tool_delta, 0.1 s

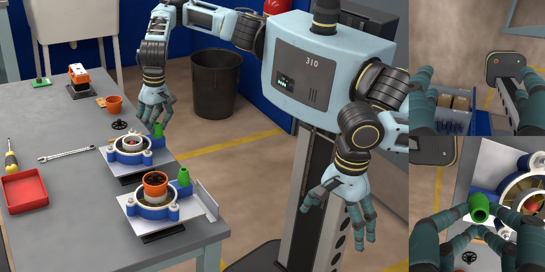R -123 716 1161, -2 100 -4, -73 -4 -68, 20, tips 18 -15 129, 19 21 130, -19 5 130, -19 -4 131. L 280 637 690, 0 100 0, -64 0 77, 112, tips 19 66 131, 19 -66 131, -19 -66 131, -19 66 131. Base. Camera 1682, 2 54 84, 100 -3 0

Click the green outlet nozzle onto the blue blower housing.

R500500498500499500485t500527486i500457474m500461466r500539465 L500500500 B500500500
